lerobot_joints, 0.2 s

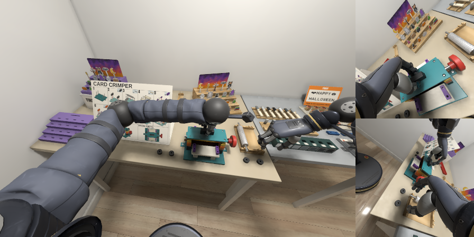R joints 59 59 -45 95 109 -90 -60, 492 -274 124, 3 2 -100, -4 100 2, 48, tips 15 16 125, 24 78 126, 6 78 126, -10 40 66, -22 39 60. L joints 81 14 -78 107 47 -104 89, 510 -19 124, 0 0 -100, -99 -12 0, 13, tips 15 -33 124, 24 -60 125, 7 -60 126, -10 -41 57, -21 -41 52. Torso joints 653. Base. Camera 132 20 522, 72 18 -67, 25 -97 0
{"right_j1.pos": 59.1, "right_j2.pos": 58.6, "right_j3.pos": -44.5, "right_j4.pos": 94.8, "right_j5.pos": 108.5, "right_j6.pos": -89.7, "right_j7.pos": -60.0, "right_grip.pos": 50, "right_thumb_x.pos": 14.8, "right_thumb_y.pos": 15.8, "right_thumb_z.pos": 124.6, "right_index_x.pos": 23.9, "right_index_y.pos": 78.4, "right_index_z.pos": 125.5, "right_middle_x.pos": 6.4, "right_middle_y.pos": 78.3, "right_middle_z.pos": 125.7, "right_ring_x.pos": -10.0, "right_ring_y.pos": 40.1, "right_ring_z.pos": 65.7, "right_little_x.pos": -21.6, "right_little_y.pos": 38.7, "right_little_z.pos": 59.5, "left_j1.pos": 81.2, "left_j2.pos": 14.2, "left_j3.pos": -78.0, "left_j4.pos": 107.0, "left_j5.pos": 46.6, "left_j6.pos": -104.5, "left_j7.pos": 89.2, "left_grip.pos": 13, "left_thumb_x.pos": 15.2, "left_thumb_y.pos": -32.6, "left_thumb_z.pos": 124.0, "left_index_x.pos": 23.5, "left_index_y.pos": -60.1, "left_index_z.pos": 125.1, "left_middle_x.pos": 6.7, "left_middle_y.pos": -60.2, "left_middle_z.pos": 125.7, "left_ring_x.pos": -9.7, "left_ring_y.pos": -40.9, "left_ring_z.pos": 57.4, "left_little_x.pos": -21.4, "left_little_y.pos": -40.6, "left_little_z.pos": 52.3, "t1.pos": 653.3, "forward.pos": 0.0, "left.pos": 0.0, "turn_left.pos": 0.0}

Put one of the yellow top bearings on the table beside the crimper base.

{"right_j1.pos": 60.1, "right_j2.pos": 59.0, "right_j3.pos": -45.3, "right_j4.pos": 102.4, "right_j5.pos": 102.3, "right_j6.pos": -80.9, "right_j7.pos": -39.5, "right_grip.pos": 86, "right_thumb_x.pos": 14.8, "right_thumb_y.pos": -3.2, "right_thumb_z.pos": 124.6, "right_index_x.pos": 23.9, "right_index_y.pos": 96.4, "right_index_z.pos": 125.5, "right_middle_x.pos": 6.4, "right_middle_y.pos": 96.3, "right_middle_z.pos": 125.7, "right_ring_x.pos": -10.1, "right_ring_y.pos": 40.2, "right_ring_z.pos": 65.3, "right_little_x.pos": -21.0, "right_little_y.pos": 39.1, "right_little_z.pos": 59.4, "left_j1.pos": 85.8, "left_j2.pos": 14.8, "left_j3.pos": -79.5, "left_j4.pos": 107.1, "left_j5.pos": 51.0, "left_j6.pos": -103.4, "left_j7.pos": 90.5, "left_grip.pos": 0, "left_thumb_x.pos": 17.4, "left_thumb_y.pos": -54.5, "left_thumb_z.pos": 115.6, "left_index_x.pos": 21.8, "left_index_y.pos": -49.3, "left_index_z.pos": 121.2, "left_middle_x.pos": 5.0, "left_middle_y.pos": -47.3, "left_middle_z.pos": 119.7, "left_ring_x.pos": -9.8, "left_ring_y.pos": -41.2, "left_ring_z.pos": 56.7, "left_little_x.pos": -21.4, "left_little_y.pos": -41.7, "left_little_z.pos": 51.3, "t1.pos": 654.6, "forward.pos": 0.1, "left.pos": 0.0, "turn_left.pos": 0.0}
